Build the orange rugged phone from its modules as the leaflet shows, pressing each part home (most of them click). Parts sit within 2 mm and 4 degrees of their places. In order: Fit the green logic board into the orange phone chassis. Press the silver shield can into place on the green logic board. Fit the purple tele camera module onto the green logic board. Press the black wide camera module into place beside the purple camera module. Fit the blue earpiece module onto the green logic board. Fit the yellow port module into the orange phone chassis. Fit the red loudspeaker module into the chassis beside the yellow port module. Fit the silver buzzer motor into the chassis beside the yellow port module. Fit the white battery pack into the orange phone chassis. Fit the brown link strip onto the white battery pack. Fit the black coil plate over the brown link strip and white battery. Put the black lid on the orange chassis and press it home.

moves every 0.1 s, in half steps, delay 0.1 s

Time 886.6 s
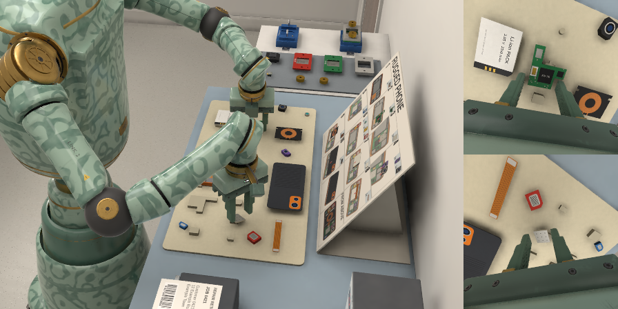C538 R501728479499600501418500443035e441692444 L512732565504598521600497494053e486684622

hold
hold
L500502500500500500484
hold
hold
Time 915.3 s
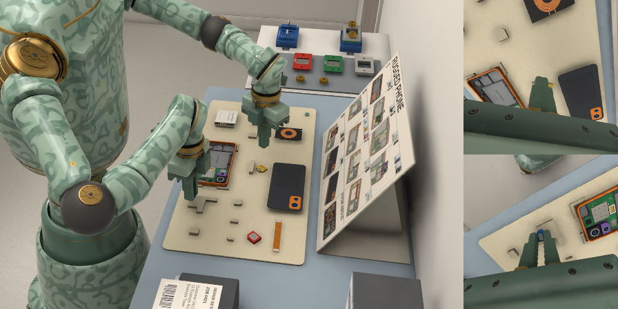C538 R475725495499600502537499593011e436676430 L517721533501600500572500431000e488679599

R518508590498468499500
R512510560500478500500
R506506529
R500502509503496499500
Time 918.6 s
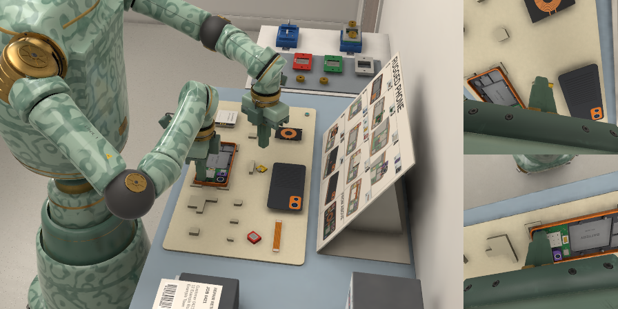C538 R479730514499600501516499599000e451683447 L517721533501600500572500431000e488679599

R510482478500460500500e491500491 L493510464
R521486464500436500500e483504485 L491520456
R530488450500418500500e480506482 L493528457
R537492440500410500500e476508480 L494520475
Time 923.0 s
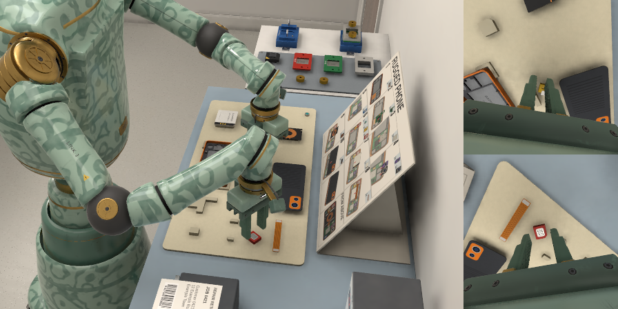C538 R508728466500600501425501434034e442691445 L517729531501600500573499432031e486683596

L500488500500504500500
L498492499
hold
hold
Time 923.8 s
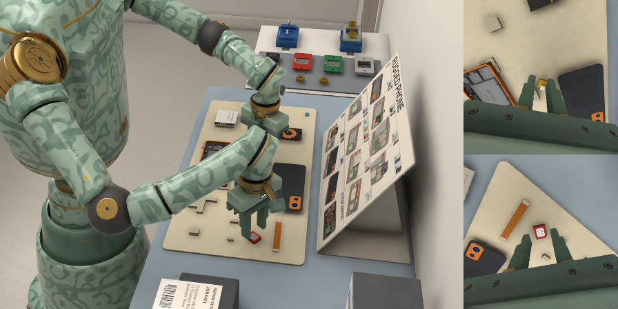C538 R508728466500600501425501434034e442691445 L517726529500600500578499437004e486681596

L490504449500430500500
L491506456500438500500
L495506469500456500500
L496504485500476500500
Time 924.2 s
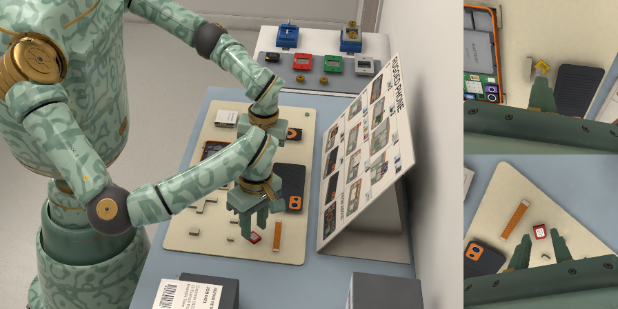C538 R508728466500600501425501434034e442691445 L515727520500600500597500478000e485678587

hold
hold
L500510500
L500520500500498500500
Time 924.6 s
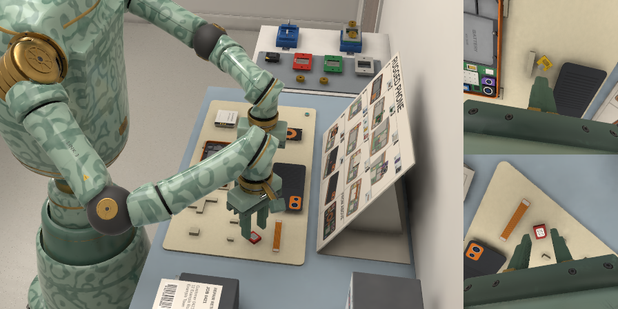C538 R508728466500600501425501434034e442691445 L515728519500600500599500484000e484678584

L500520500
L499514502
L500508504
L500502509
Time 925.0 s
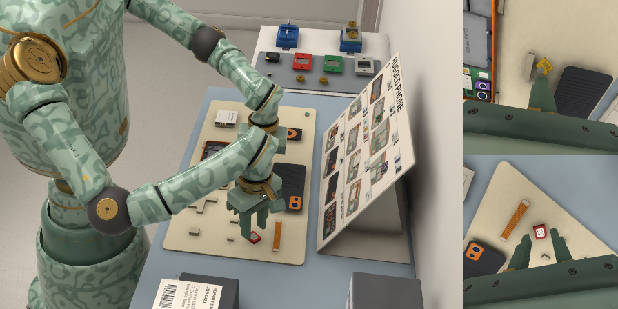C538 R508728466500600501425501434034e442691445 L515732519500600500599500485000e483679584

L501498516
L502498519
L503500521
L502500521
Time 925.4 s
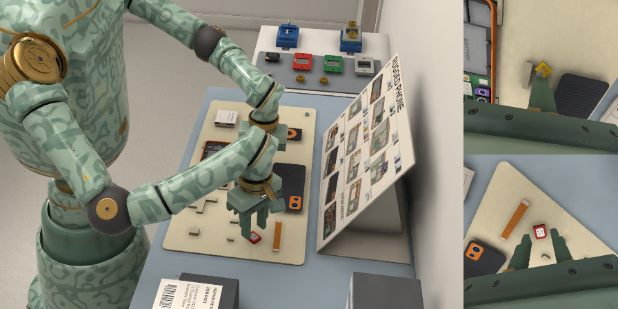C538 R508728466500600501425501434034e442691445 L516732522500600500599500485000e484680587

L501500516
L501496512
L501488507
L499482502500502500500
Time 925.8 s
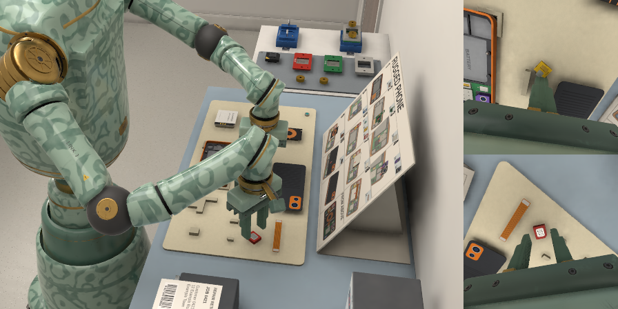C538 R508728466500600501425501434034e442691445 L516732525500600500599500485000e485681591

L499480502500510500500
L501480507500520500534
L500484509500528500500
L501490512500534500500
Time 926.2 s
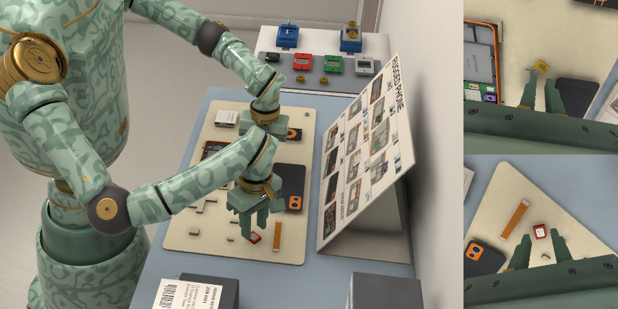C538 R508728466500600501425501434034e442691445 L516728526500600500597500475030e486680592

L501494516500548500500
L502496521500558500500
L501498518500552500500
L500500513500538500500
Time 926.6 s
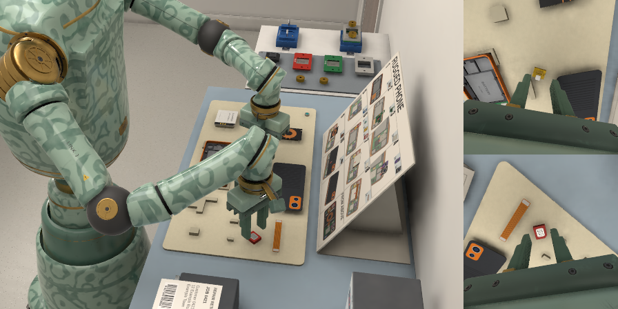C538 R508728466500600501425501434034e442691445 L517726530500600500581500441034e487680595

L501500507500520500500
hold
hold
hold
L496510500500488500500e494512499
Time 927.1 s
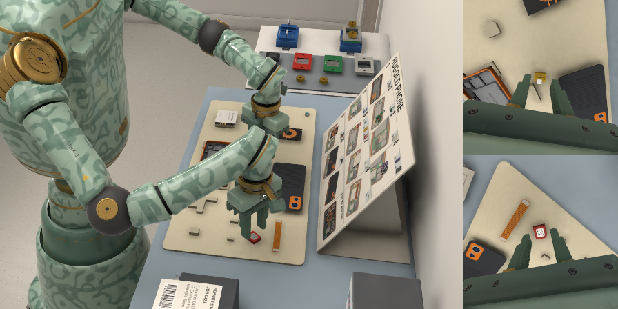C538 R508728466500600501425501434034e442691445 L517727531500600500573500431034e487681597

L496520500500478500500
L496520500500484500500
L498516499
L498512499
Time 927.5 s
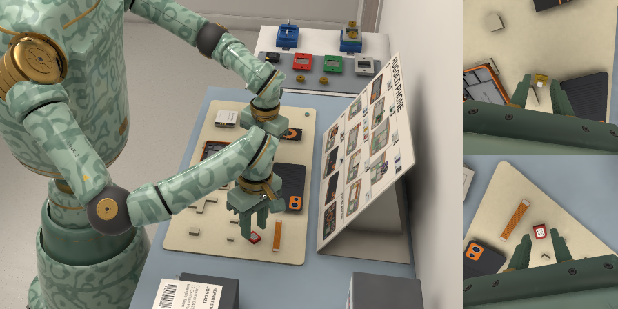C538 R508728466500600501425501434034e442691445 L517730531500600500579500439034e485683596

L499506502
L499502502
hold
hold
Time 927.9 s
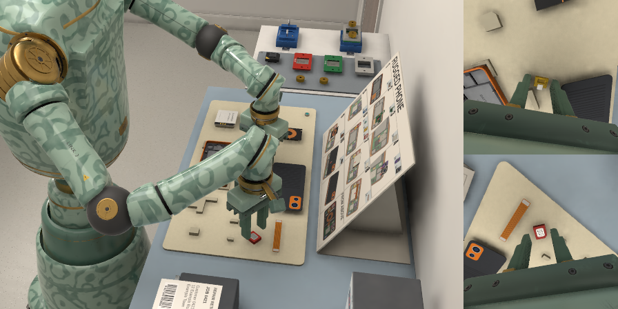C538 R508728466500600501425501434034e442691445 L517732531500600500579500439034e485684596

L498500499500498500484
hold
hold
hold
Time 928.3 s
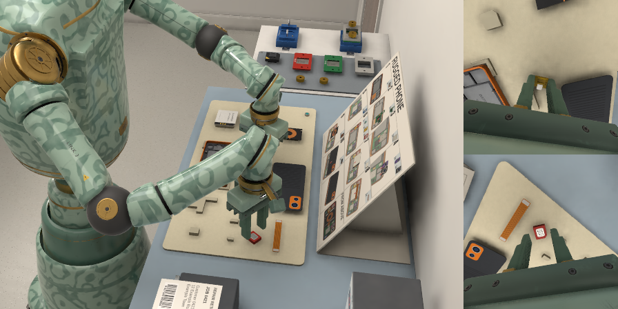C538 R508728466500600501425501434034e442691445 L517732531500600500580500440022e485684596

hold
L500498500500500500496
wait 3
L499480502
L497464501500504500500
L494470504500520500500
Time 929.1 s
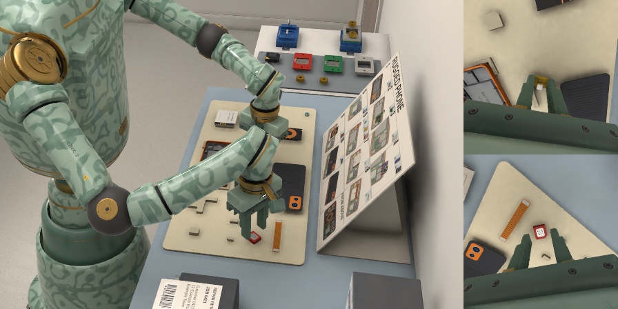C538 R508728466500600501425501434034e442691445 L517729531500600500580500440022e485683596

L489486506500538500500
L481494509500560500500
L474494512500578500500
L469494514500584500500
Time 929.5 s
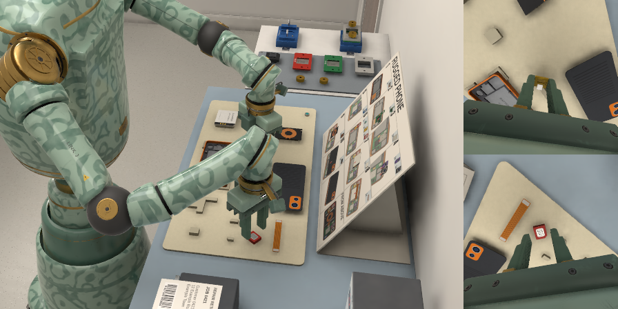C538 R508728466500600501425501434034e442691445 L513726533501600500553500415022e486683598

L466496515500586500500e491520520
L464498516500586500500e489524519
L464496516500586500500e491520520
L466498517500586500500e492518518
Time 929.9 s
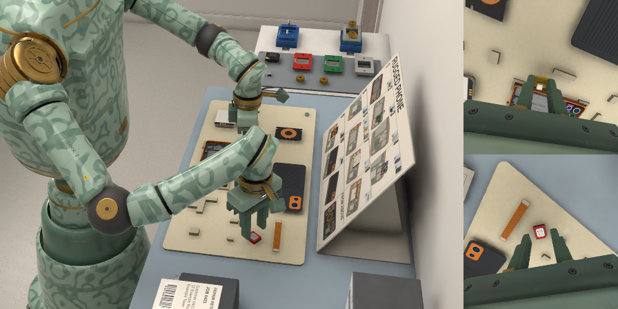C538 R508728466500600501425501434034e442691445 L506725536501600500490500400022e485687603

L466500517500586500500e490518517
L466500517502586501500e493512519
L466500517502586501500e499502522
L464502516500586500500e501500522
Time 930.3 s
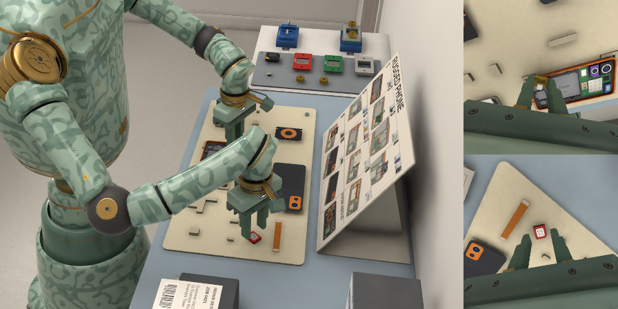C538 R508728466500600501425501434034e442691445 L499725540501600500431501428022e483690607

L466504517500586500500e501500522
L469504514501586503500
L472504513501584503500e500502515
L478504510500568500500e499502513
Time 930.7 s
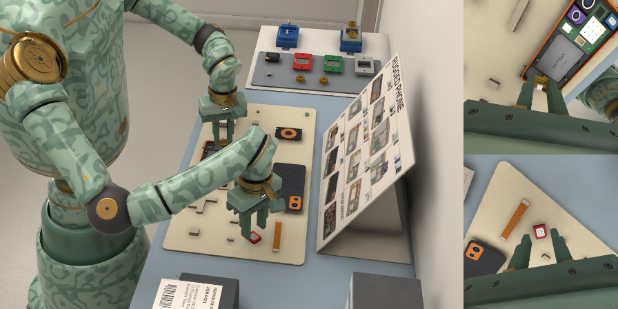C538 R508728466500600501425501434034e442691445 L492726543501600500401500485022e482691612

L486504507500548500500
L492502503500526500500
hold
hold
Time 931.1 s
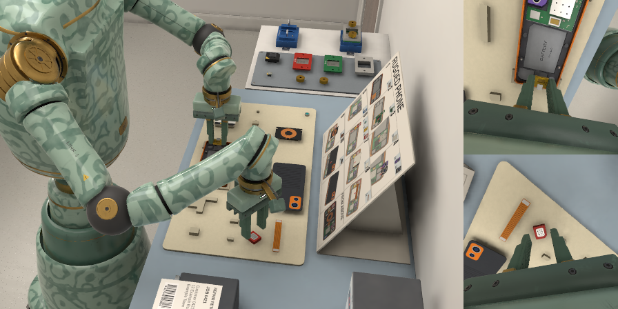C538 R508728466500600501425501434034e442691445 L489727544501600500401501516022e482692614

L500504500500500500500
R500500500 L500510500
R500512500 L497514501
R501522503 L497514501
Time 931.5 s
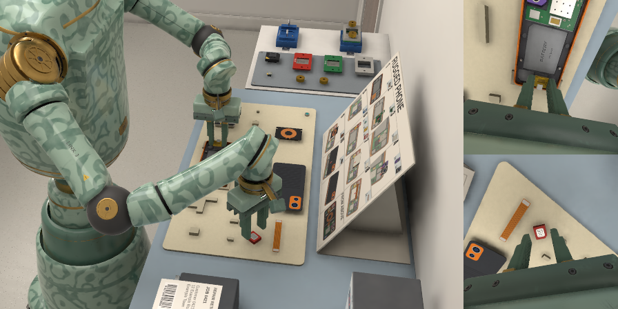C538 R508728466500600501425501434034e442691445 L489729544501600500401501516022e481693614

R501520503 L500510500
R500512500 L500506500
R498506499 L500504500
hold
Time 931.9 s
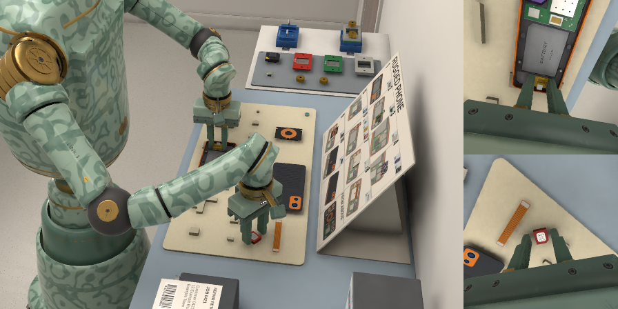C538 R509732466500600501425501434034e441693446 L489731544501600500401501516022e480695614

hold
R500498500499500502484 L498500499500500500510
L498500499500500500504
hold
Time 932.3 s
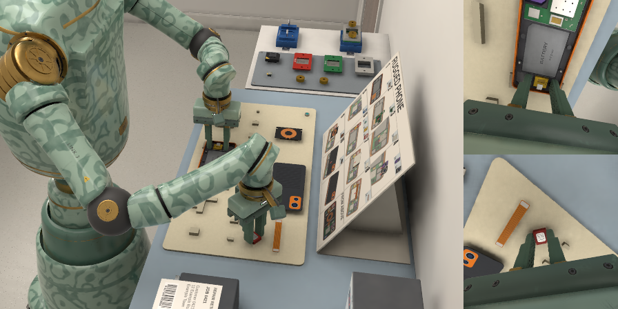C538 R509732466499600501425500434021e441693446 L489731544501600500401501516029e479695614

L499500502
R500500500501500498496
hold
hold
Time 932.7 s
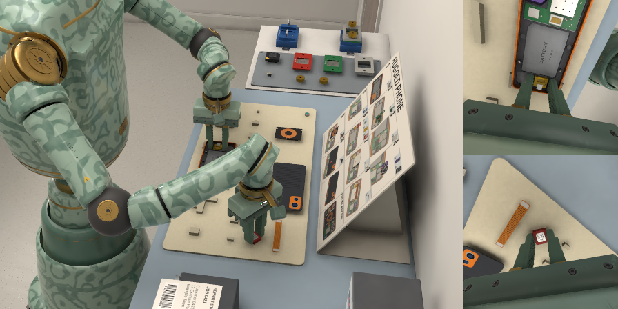C538 R509732466500600501425501434021e441693446 L489731544501600500401501516026e479695614

L500492500
L500486500500500500474
hold
hold
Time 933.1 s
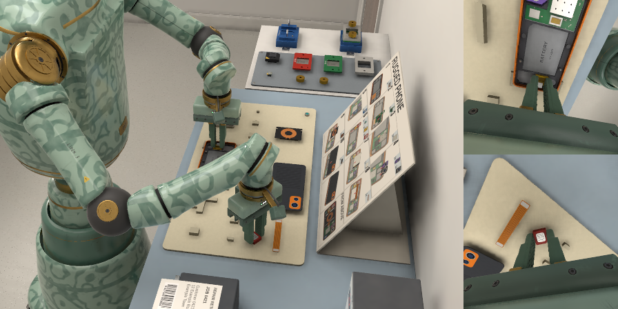C538 R509732466500600501425501434021e441693446 L489729544501600500401501516000e480694614

hold
hold
L497508501
L497516501
L499518502
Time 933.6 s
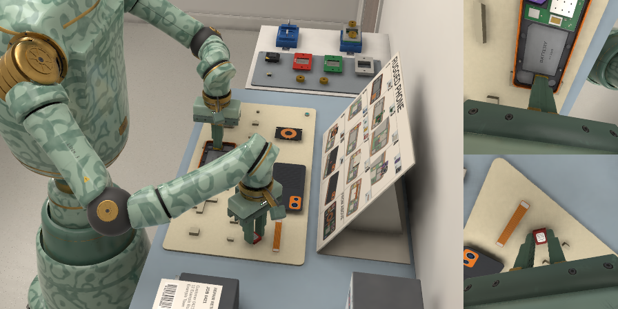C538 R509732466500600501425501434021e441693446 L489730544501600500401501516000e480694614

L499526502
L499526502
L499526502502498501500
hold
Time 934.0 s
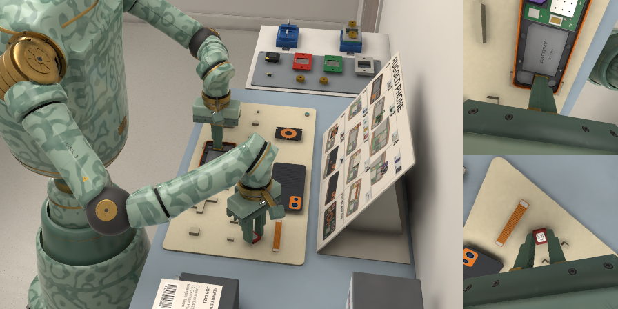C538 R508732467500600501425501434021e441693447 L489730544502600499401502516000e480695614

hold
R502480501 L499500502
R501462503500504500500 L501478503499496502525
R497464516500520500500 L511470509500482500500
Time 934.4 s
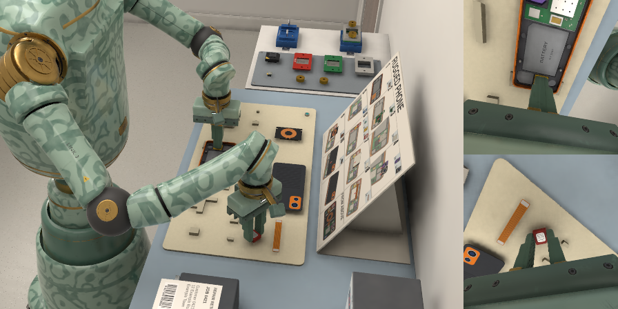C538 R509730467500600501425501434021e441693446 L489730544501600500401501515000e481694614

R492476536500540500500 L525474518500462500500e515476516
R489484561502564501500 L547482528500438500500e512478526
R487486582502582501500 L566486539500420500500e513472534
R483488600502590501500 L579486549500414500500e513470539
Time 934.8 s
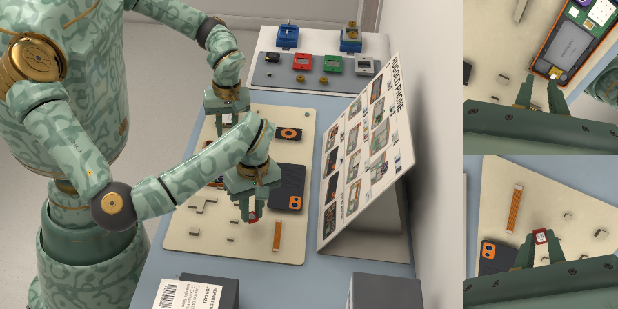C538 R507725477500600501406501467021e444688444 L497725549501600501402501479025e484688617

R480490610502592501500 L583488554501412498500e509472537
R479492613502592501500 L586492553501412498500e507476532
R479494613502592501500 L588494554499414497500
R479500613502592501500 L587498555499414497500
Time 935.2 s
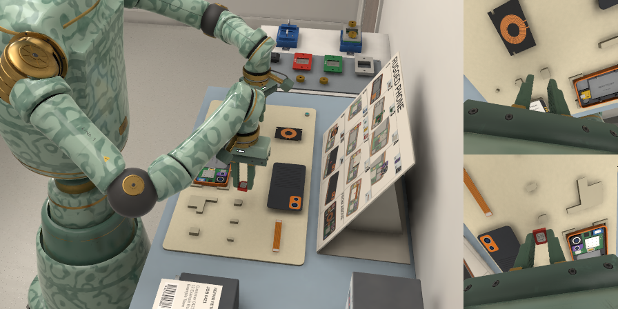C538 R503723500501600501406500535021e451684449 L516723560501600501437501423025e486682625

R480502614502592501500e545486556 L587500555498412499500
R481504612502592501500e542490566 L588504554501412498500
R480506610502592501500e541488569 L586506553501414498500
R481508604502592501500e535488567 L579508548499414497500
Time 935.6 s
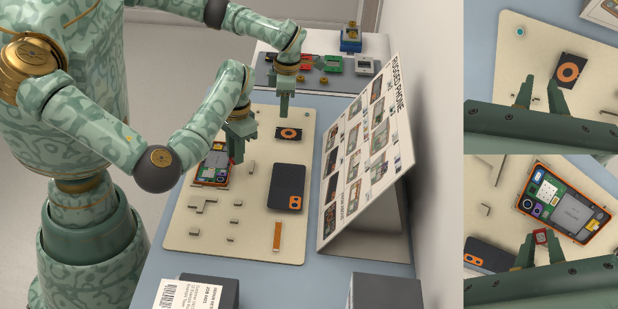C538 R498723525500600500450500587021e462680461 L535723573500600501499501400025e488678628

R484512592502590501500e528490564 L570512543499416497500
R488514569503574499500e517494550 L553512533501432498500
R490512546503552499500e508500535 L535512520501452498500
R494506522500528500500 L516508508501476498500
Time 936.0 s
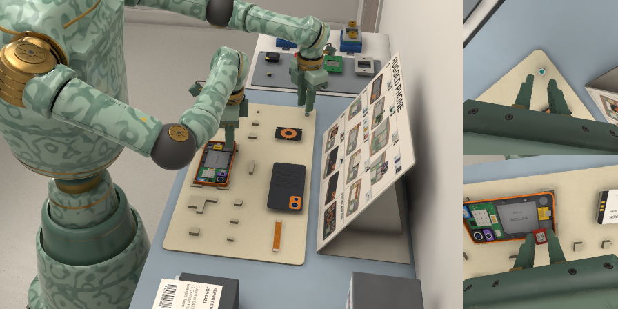C538 R495726543500600501508499600021e468677474 L549726581500600500553500415025e490675625

R497502505
L500498500500500500500
L498498499
hold
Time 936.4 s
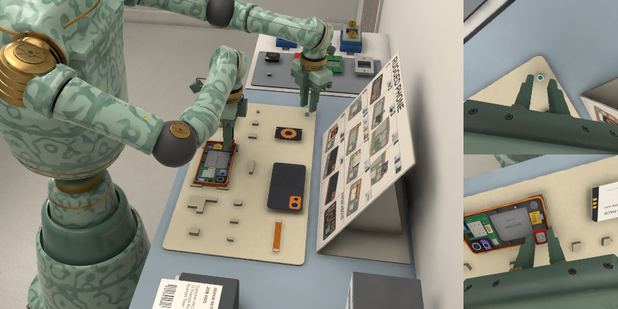C538 R495727545499600500516500599021e469677477 L550726582500600500559500419025e490674623

hold
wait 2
R499500497 L498500499
hold
hold
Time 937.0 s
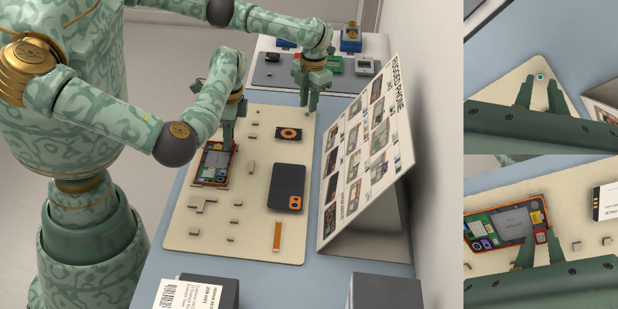C538 R495727544499600500516500599021e469677477 L550727582500600500559500419025e490674623

L498498499
hold
R497500501
R497506503
R497510503 L497506501
R497510501 L497522501
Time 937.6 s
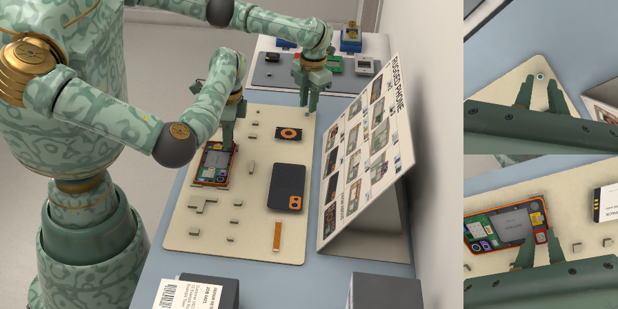C538 R494728545499600500516500599021e468678477 L550727582500600500559500419025e490674623

R498510499 L497526501
R500508500 L497518501
R500504500 L497508501
hold
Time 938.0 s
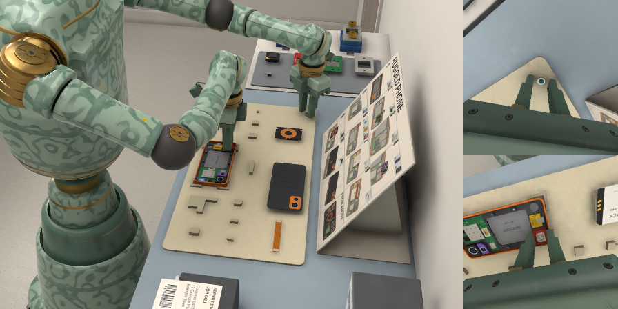C538 R494730545499600500516500599021e468679477 L550731582500600500559500419025e489676623

L500500500
R498498499502500501510 L500500500501500498484
R498500499502500501505
L500500500500500500500
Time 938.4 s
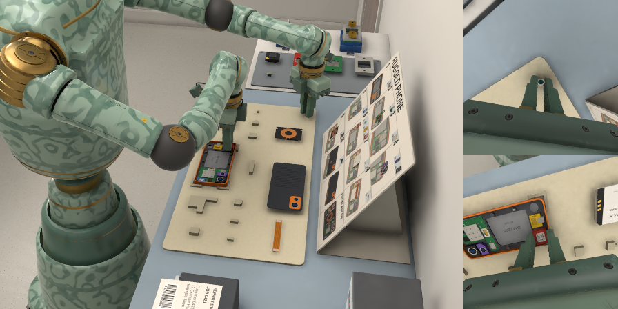C538 R494730544499600501516499599021e468679477 L550732582501600500559500419012e489677623

hold
hold
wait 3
R500496500
R500494500500500500474
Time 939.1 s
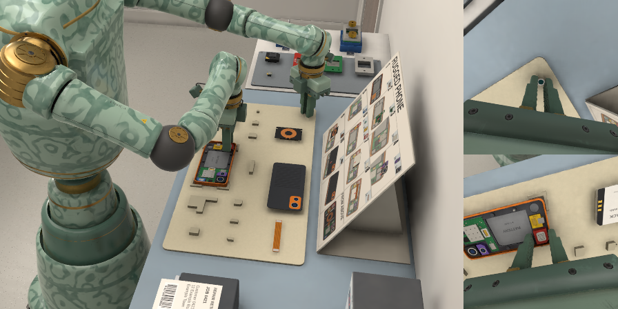C538 R494730544499600501516499599026e467680477 L550732582501600500559500419012e489677623

hold
hold
hold
hold
R498508499
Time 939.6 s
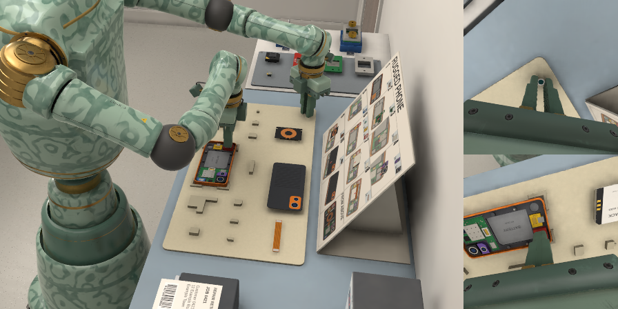C538 R494729544499600501516499599000e468679477 L550732582501600500559500419012e489677623

R498516499
R498518499
R498524499
R498526499 L500500500
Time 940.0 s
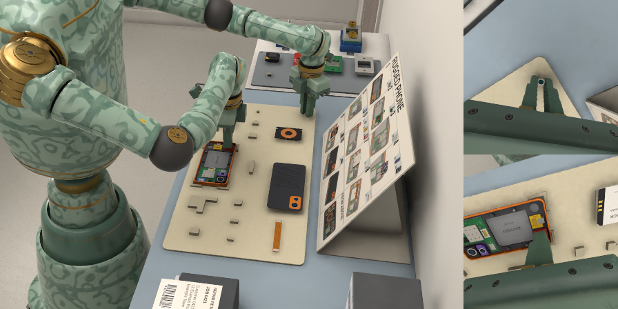C538 R494730544500600501516499599000e467680477 L550731582501600500559500419012e489677623

hold
hold
hold
R498500499 L502480501
R499478497499498502526 L500462500
